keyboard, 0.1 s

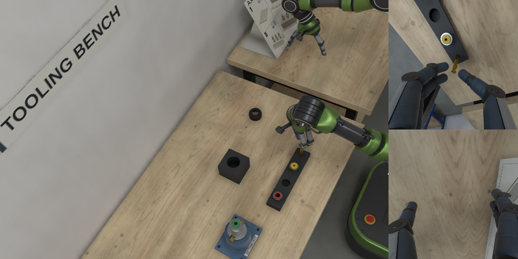R 279 1308 1227, 0 100 0, -84 0 54, 126, tips 0 -75 146, 12 74 147, -12 74 147. L 183 1237 735, 12 99 -10, -36 14 92, 17, tips 0 17 146, 12 -16 146, -12 -17 147. Base. Camera 1373, -13 83 54, 99 15 0

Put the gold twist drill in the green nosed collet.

L> f9 x9 thumb 0 -2 0 index 0 2 0 middle 0 2 0
